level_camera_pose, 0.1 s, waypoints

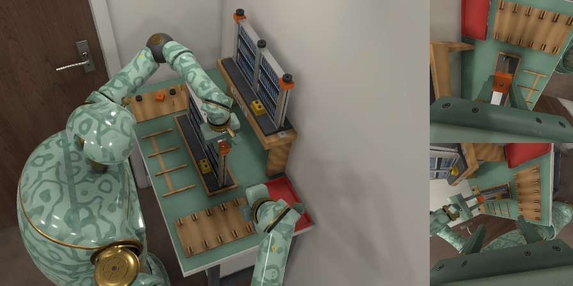R 89 934 542, -25 71 66, 26 70 -66, 69. L 33 1034 793, 10 99 6, -93 12 -36, 32. Base. Camera 1259, 1 79 61, 100 -1 0
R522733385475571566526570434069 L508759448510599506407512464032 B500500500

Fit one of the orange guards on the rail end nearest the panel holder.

R522733385475571566525571434069 L508760448510599506407512464027
